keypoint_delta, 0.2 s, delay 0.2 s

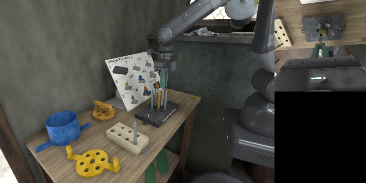R 123 244 624, 0 100 0, 61 0 79, 11. Camera 418, 0 41 91, 100 0 0

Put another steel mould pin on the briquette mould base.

R502534503508500509495500492
